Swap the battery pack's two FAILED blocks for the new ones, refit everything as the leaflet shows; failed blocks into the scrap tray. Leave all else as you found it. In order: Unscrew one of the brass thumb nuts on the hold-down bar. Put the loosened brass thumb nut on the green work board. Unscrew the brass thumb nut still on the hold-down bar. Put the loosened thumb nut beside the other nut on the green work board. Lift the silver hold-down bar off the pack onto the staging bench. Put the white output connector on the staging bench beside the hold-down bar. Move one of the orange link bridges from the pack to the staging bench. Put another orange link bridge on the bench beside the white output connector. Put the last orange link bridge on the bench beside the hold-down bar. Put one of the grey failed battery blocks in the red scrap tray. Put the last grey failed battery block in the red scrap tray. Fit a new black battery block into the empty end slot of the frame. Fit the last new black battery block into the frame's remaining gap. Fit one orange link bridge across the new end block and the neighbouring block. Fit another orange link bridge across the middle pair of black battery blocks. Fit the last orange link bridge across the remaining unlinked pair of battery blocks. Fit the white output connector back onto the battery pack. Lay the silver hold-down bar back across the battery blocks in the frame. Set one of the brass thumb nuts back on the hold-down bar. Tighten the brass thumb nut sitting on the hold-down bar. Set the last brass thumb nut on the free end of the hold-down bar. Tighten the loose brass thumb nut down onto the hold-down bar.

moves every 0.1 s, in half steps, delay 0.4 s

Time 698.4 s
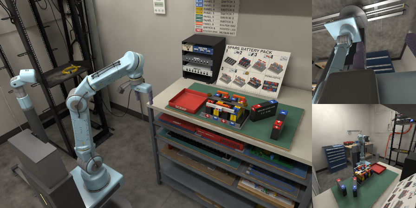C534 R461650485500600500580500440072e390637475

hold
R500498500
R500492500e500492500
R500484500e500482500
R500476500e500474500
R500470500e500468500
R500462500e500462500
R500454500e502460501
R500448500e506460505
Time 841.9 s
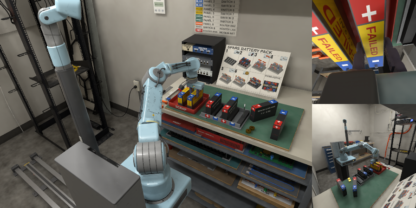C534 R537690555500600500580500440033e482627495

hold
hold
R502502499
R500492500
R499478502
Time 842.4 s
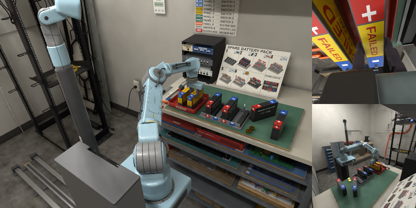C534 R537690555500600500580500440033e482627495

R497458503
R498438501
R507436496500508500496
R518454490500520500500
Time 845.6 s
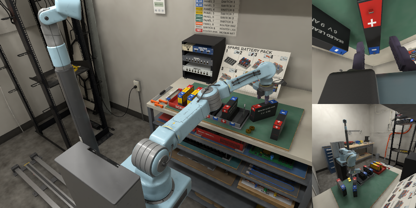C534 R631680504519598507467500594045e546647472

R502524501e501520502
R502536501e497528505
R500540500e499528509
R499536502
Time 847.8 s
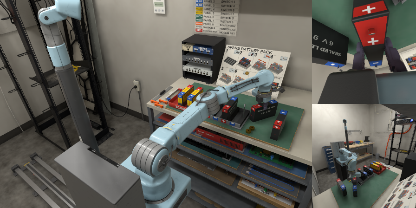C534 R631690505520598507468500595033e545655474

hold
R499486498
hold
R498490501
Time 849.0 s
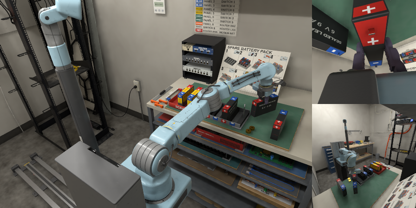C534 R630680505519598508459500591033e546648473

R475454508502434499500e500462492
R475454506502434499500e503462489
R475456508502434501500e509464481
R475454508502434501500e516464476
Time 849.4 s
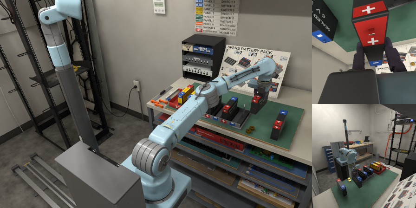C534 R626673507514598516423500564033e543643474

R474454504502436501500e513468475
R470458505502434501500e511472476
R470466503502434501500e505476482
R466474500502434501500e500478492
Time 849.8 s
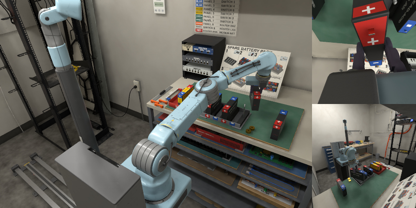C534 R620665509504598520402501518033e544636472

R466484500502434501500e495484497
R467488502502434501500e496486499
R466490500501434502500e496488499
R466492500501434502500e496490499
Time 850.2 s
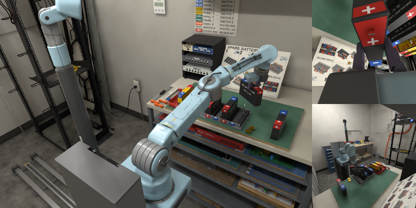C534 R614658510494598520405501468033e545630468

R468494499500436500500e496488501
R470492499500434500500e496486501
R471490501501434502500e498490499
R473492500501434502500e498490501
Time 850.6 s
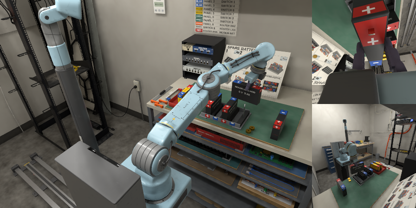C534 R607657510485598514433501426033e543627469

R475494501498434501500e499492502
R478492503498436501500e498496501
R480494504498436501500e501496502
R481496506498434501500e497498503
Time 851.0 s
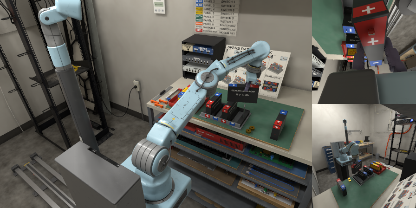C534 R601657510481598506477501403033e541625470

R481494508498434501500e493498504
R481492508498436501500e490498507
R485496507498442501500e488496508
R489502505498450501500e488498508
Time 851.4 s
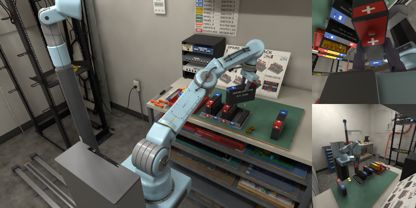C534 R597657511481598495526501404033e539624471

R496518507498468501500e496510507
R503534510498482501500e504524507
R507544508e508528506
R506546505e507526508
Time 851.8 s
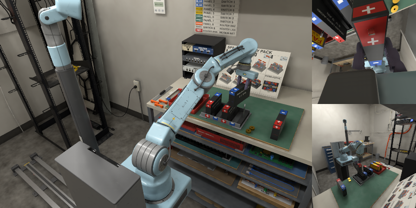C534 R594657513485598487568500427033e536623473

R502552501e495520512
R498556499
R497548497
R497530497498500499500
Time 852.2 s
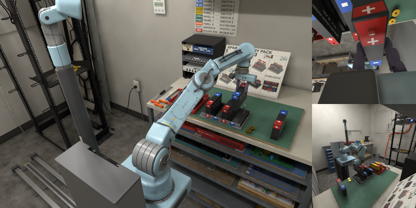C534 R595665516488598485580501440033e536627475

R499512496
hold
hold
hold
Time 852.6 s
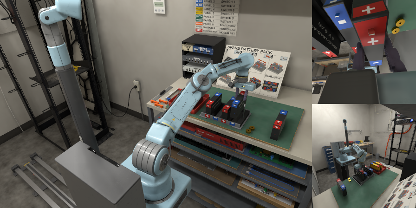C534 R595678516488598485580501440033e534631478

R498492499496500501500
hold
R499498498
R499506496496500499500
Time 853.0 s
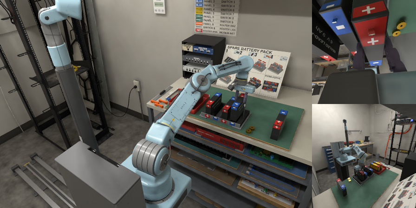C534 R595681516488598485580500440033e533631479

R499516496
R499520498496500501500
R499520498
R499518496
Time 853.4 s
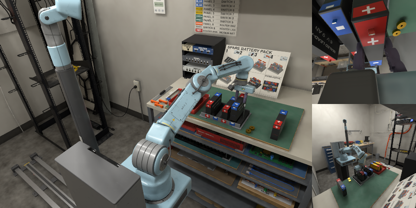C534 R595682516487598484580500440033e534632479

R497516497
R498510499
R499504498
hold
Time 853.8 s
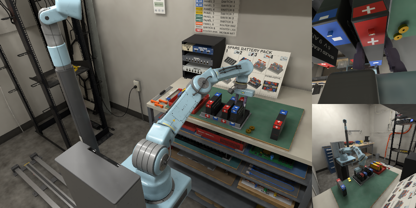C534 R595688516487598483580500440033e534635479

hold
R498512499498500501510
R498512499498500501504
hold
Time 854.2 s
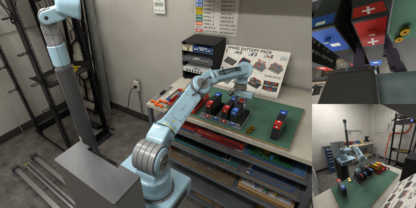C534 R595690516487598483580500440033e533636480

hold
R500490500
R499478502
R496458501
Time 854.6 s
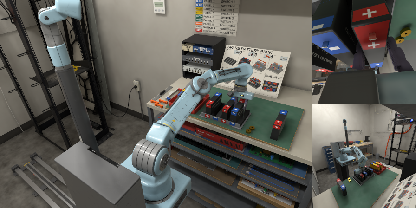C534 R595691515487598482580500440037e533637480

R498436501
R506432494501500498497
R517450482
R532474467504500499500
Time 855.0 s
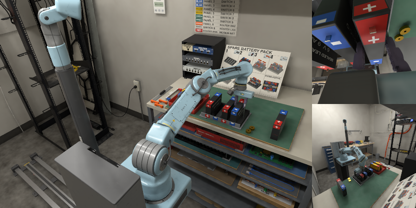C534 R595689516487597482580500440038e533636480

R550488453507500496500
R554496446506500494500e515486481
R546500452507500496500e514492485
R543504457505500496504
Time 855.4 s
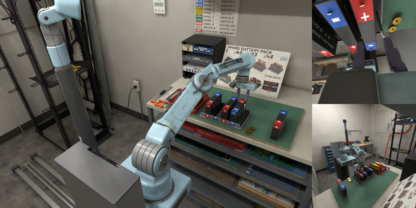C534 R597676513488598483580499440035e535630477

R541504458505500496500
R553508448506500494507
R569514431510500493500
R576516422510500493503
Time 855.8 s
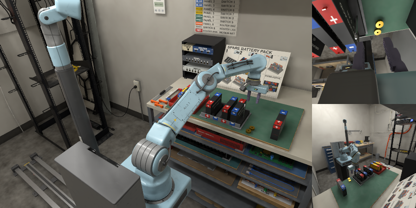C534 R608675503491599488580500440035e539627473

R575516425510500493500
R560512442508500493500
R540508459505500494500
R521504479503500497500
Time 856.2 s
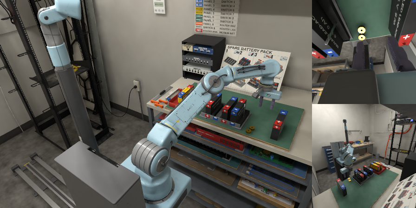C534 R619677492495600493580500440042e545627467

R508502493
hold
hold
R498512501
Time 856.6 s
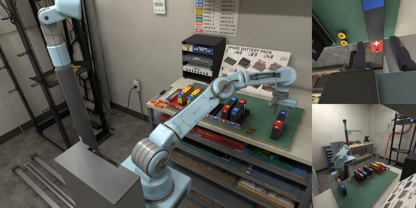C534 R632680479499600499580500440045e554628458

R499524502e495514512
R499536502
R500542500
R503538497
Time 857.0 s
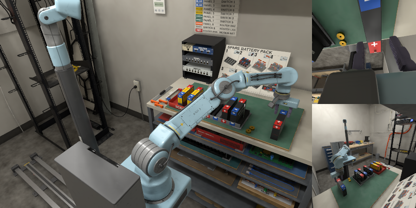C534 R633680478500600500580500440045e554628457

R505528496
R503514497
hold
hold
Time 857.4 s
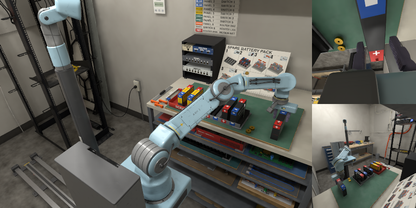C534 R633688478500600500580500440045e554631459

R500500500500500500480
hold
hold
hold
hold
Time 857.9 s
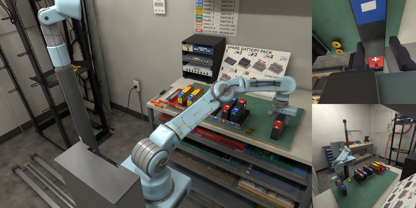C534 R634691478500600500580500440045e555633459

hold
hold
hold
R499498502
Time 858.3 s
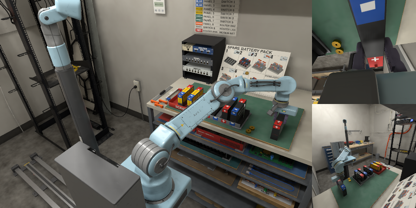C534 R634691478500600500580500440034e555633459

R499488502
R501476502
R500464500
R501458498
R502462499
hold
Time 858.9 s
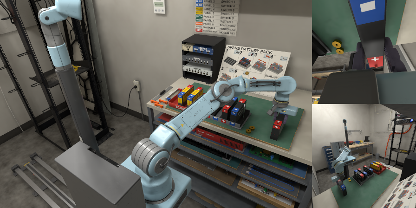C534 R633691478499600500580501440033e555633459

hold
hold
R495484504499510496500
R486476510499522496500
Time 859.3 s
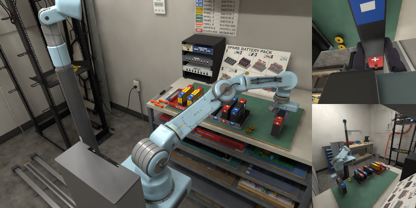C534 R634685478499600500580501440033e555632457

R475460522501538498500
R470452530501552498500
R466446533499560498500
R461444535499564498500e463482535
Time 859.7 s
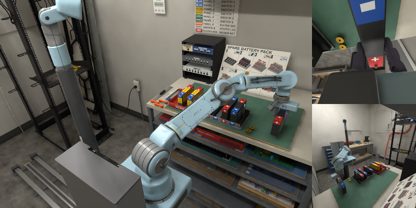C534 R633684478499600499576500435033e555631458

R461442535499566498500e462484533
R461442537499566496500e463484530
R463444536499566498500e467482521
R461444537499566498500
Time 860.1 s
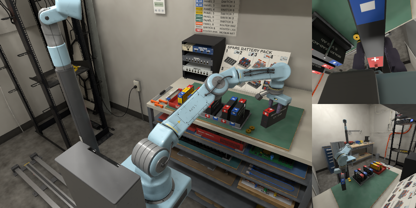C534 R626675485499600500545500411033e549626462

R461446535499566498500
R463452535499564498500
R466466531499558498500
R469480528498554499500
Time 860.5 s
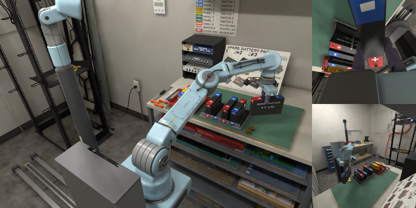C534 R618665492499600500495500400033e541623469

R465490530498556501500
R462492533500562500500
R461492535499566498500e468520533
R461492535498566499500e471524530
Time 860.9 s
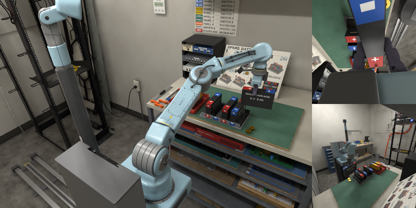C534 R610657500500600501450501413033e535620473

R463494535498566501500
R460492533500568500500
R460494533498566501500
R461494535498566501500
